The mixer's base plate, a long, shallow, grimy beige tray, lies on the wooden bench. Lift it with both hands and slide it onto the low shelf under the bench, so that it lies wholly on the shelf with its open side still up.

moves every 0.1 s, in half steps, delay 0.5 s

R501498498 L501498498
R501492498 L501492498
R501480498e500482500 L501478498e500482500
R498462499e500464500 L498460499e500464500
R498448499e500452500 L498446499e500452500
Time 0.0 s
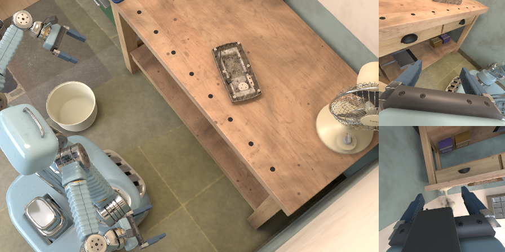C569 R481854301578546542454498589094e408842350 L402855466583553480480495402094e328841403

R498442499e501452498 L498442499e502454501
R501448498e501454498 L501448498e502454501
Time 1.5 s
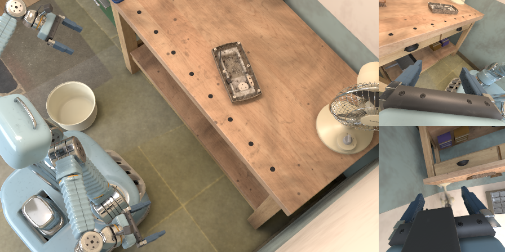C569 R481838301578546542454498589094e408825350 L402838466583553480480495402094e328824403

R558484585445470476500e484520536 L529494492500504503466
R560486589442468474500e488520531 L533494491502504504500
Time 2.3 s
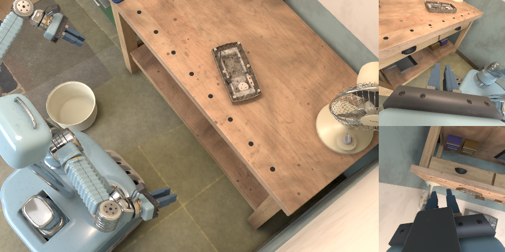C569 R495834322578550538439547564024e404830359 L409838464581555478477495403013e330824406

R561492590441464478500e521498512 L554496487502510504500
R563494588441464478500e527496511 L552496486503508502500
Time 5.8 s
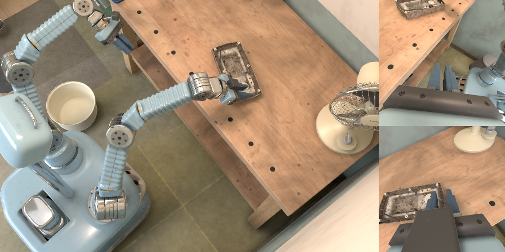C569 R561837413574563523529500404024e451834370 L453837455565566463453498412013e356824428

R501510498
R503524500
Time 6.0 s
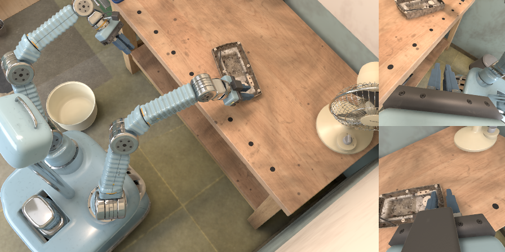C569 R562839413574562523530500405024e452832367 L453837455565566463453498412013e356824428

R507536501
R510536500
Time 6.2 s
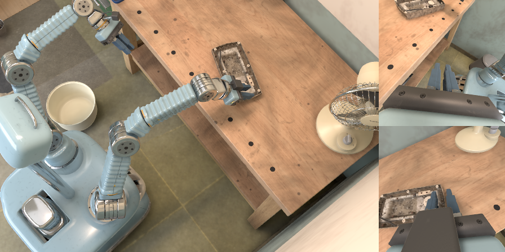C569 R562839414575562524530500405024e452831366 L453837455565566463453498412013e356824428

R510534500
R507528501
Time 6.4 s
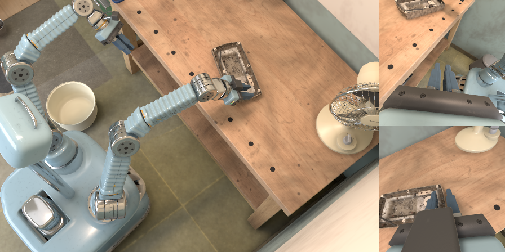C569 R562839414575562524530500405024e452831366 L453837455565566463453498412013e356824428

R504522501
R501516498
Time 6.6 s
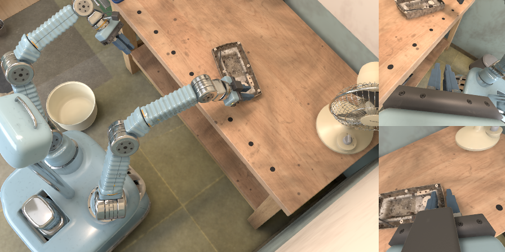C569 R563842414575562524530500405024e452831366 L453837455565566463453498412013e356824428

R498510499
hold
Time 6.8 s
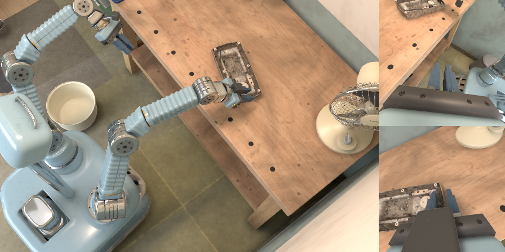C569 R564846414575562524530500405024e451831367 L453837455565566463453498412013e356824428

hold
hold
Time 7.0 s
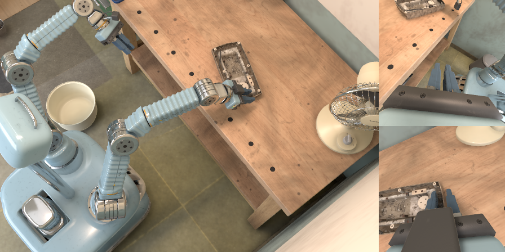C569 R565849414575562524530500405024e451832367 L453837455565566463453498412013e356824428

R500496497500500500476
hold
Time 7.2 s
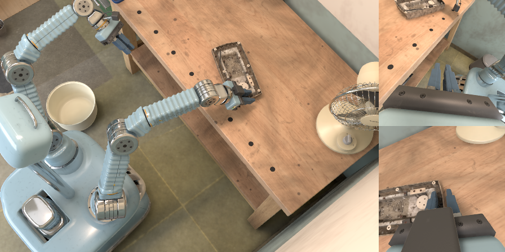C569 R565851414575562524530500405024e451832367 L453837455565566463453498412013e356824428

hold
hold
hold
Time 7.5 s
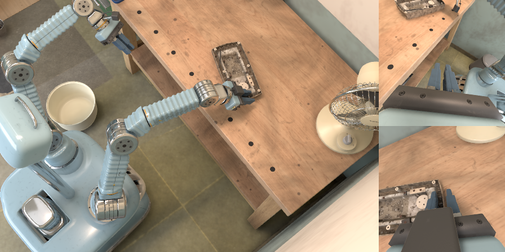C569 R565851415575562524530500405024e450832367 L453837455565566463453498412013e356824428

hold
hold
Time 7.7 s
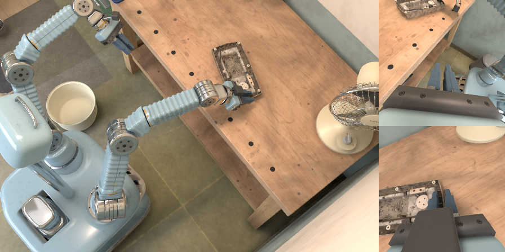C569 R565851415575562524530500405011e450832367 L453837455565566463453498412013e356824428

hold
R489498501500492500500 L511498496500502500500
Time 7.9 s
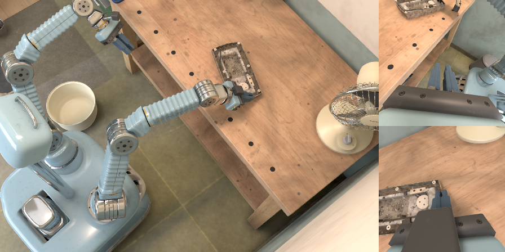C569 R565851415575562524531500405004e450832367 L453837455565566463453498412013e356824428

R478500505500484500500 L527500491502506501500
R459500513502472501500 L551502487505510504500
R447500519502464501500 L569502484505512504500
R437500524502460501500 L589506479506514505500
R433500526500458500500 L598510476506518505500
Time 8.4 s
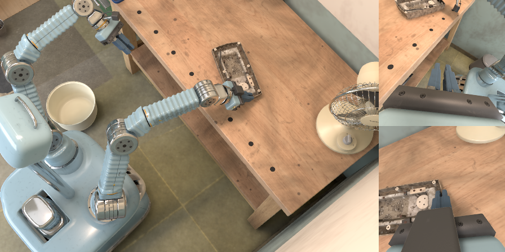C569 R565851415575562524531500405004e450832367 L453837455565566463453498412013e356824428

R431500529500458500500 L597510478506518505500
R431502532500460503500 L583510482506514505500
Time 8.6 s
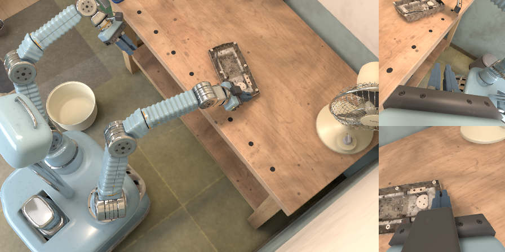C569 R563851415573562529537499407004e449830365 L457838454564567462450498413013e358825430

R439502528500466503500 L561506485505510504500
R451500522500474503500 L540504488503506502500
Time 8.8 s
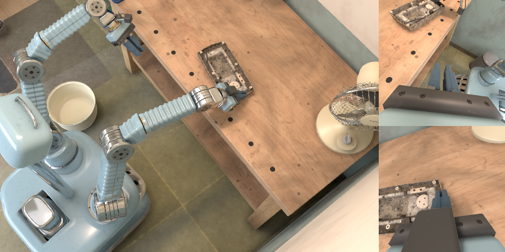C569 R557851417569562538549500413004e447827359 L464838453561569460447499416013e365826433

R470500512 L519500495
R485500506500494503500
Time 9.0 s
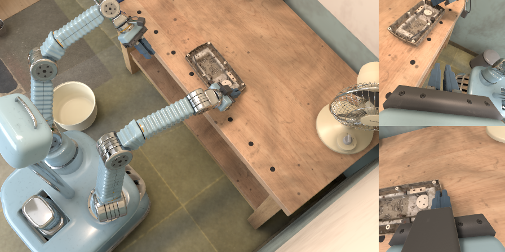C569 R551851420563562548561499421004e446824352 L475840451557571458441500419013e376829436

hold
hold
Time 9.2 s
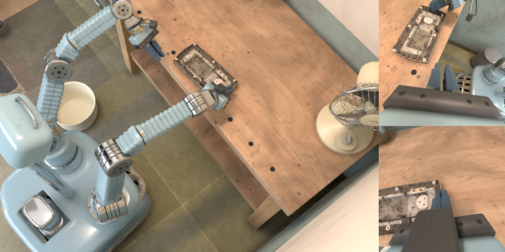C569 R545851423556562555571499429004e446822346 L482841449553573457437500422013e388834437

hold
L498498499
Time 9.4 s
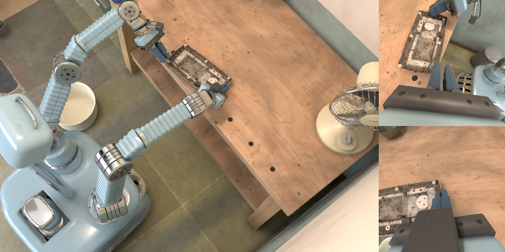C569 R541851425552562559576499435004e447821342 L486841448552574457436500423013e395837437

L502500494500502500500
L510506488
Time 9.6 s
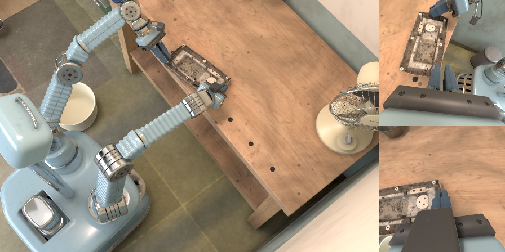C569 R541851425551562560576499435004e447821342 L486841448552574457436500423013e397838437

L518512481
L523518477
L522524479
L515526484
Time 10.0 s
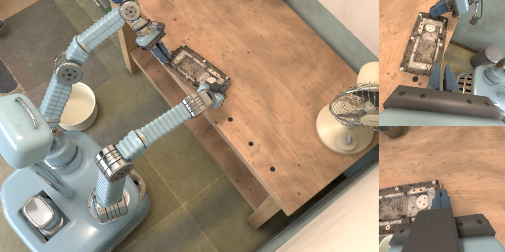C569 R541851425551562560577499436004e447821341 L487841448552574457436500423013e397838437

L507524488498502499500
L501520493
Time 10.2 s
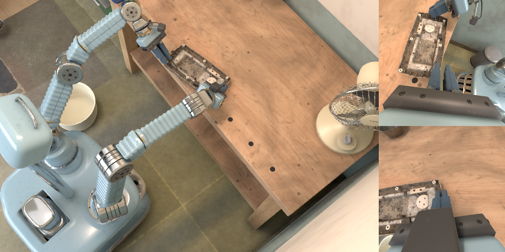C569 R541851425551562560577499436004e447821341 L487842447552574456435500424013e397838437

L495520496
L494518498
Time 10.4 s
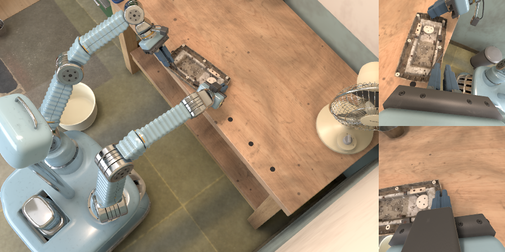C569 R541851425551562560577499436004e447821341 L490844445551574456435500424013e398838436

L497514500
L502504501
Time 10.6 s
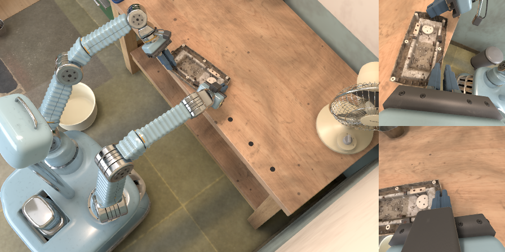C569 R541851425551562560577499436004e447821341 L492847443551574456435500424013e397837436

L503498502
hold
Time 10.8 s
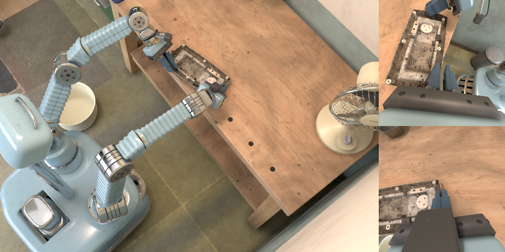C569 R541851425551562560577499436004e447821341 L492850442551573455435500424013e396836436

hold
hold
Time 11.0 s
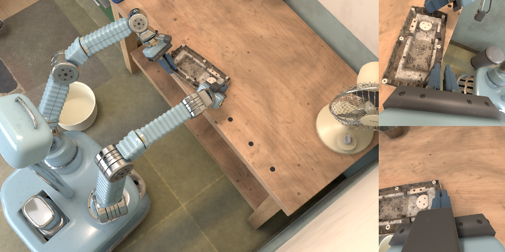C569 R541851425551562560577499436004e447821341 L492852442551573455435500424013e394836436

L501498498501500498487
hold
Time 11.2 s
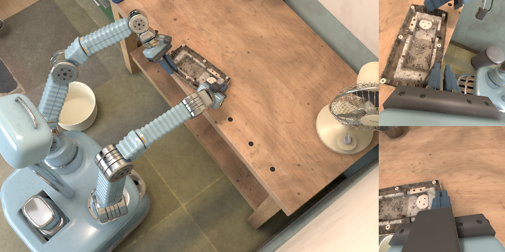C569 R541851425551562560577499436004e447821341 L492853442551573455435500424012e393836437

L500498497500500500500
hold
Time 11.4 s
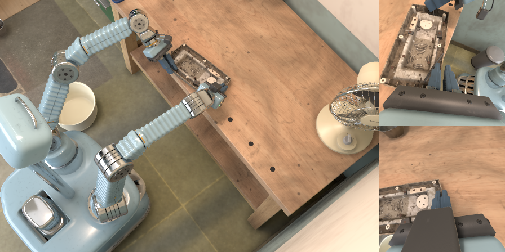C569 R541851425551562560576499435004e447821342 L492853443551573456435500424013e394836437

hold
hold
